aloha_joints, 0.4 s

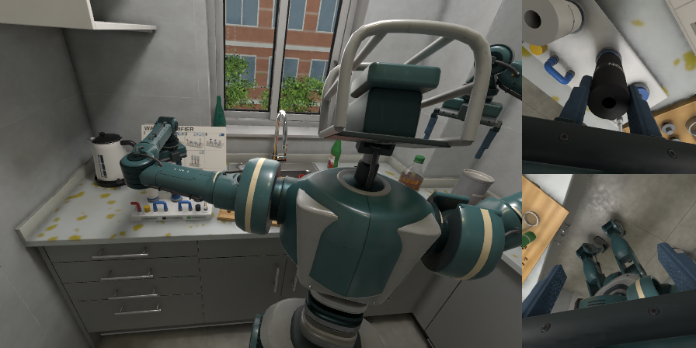R joints 161 53 -112 107 -39 113 -95, 281 -249 459, 0 0 -100, -48 -88 0, 110. L joints 85 92 -82 78 89 -94 42, 341 635 160, 0 0 -100, 83 -55 0, 41. Torso joints 391. Base. Camera -428 116 686, 85 17 -50, 24 -97 7
[1.490, 1.614, -1.425, 1.357, 1.558, -1.634, 0.728, 0.37, 2.816, 0.931, -1.947, 1.864, -0.683, 1.978, -1.658, 1.00, 0.391, 0.000, 0.000, 0.000]

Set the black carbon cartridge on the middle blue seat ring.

[1.456, 1.612, -1.452, 1.352, 1.577, -1.580, 0.726, 0.27, 2.816, 0.930, -1.947, 1.864, -0.683, 1.978, -1.658, 1.00, 0.391, 0.000, 0.000, 0.000]
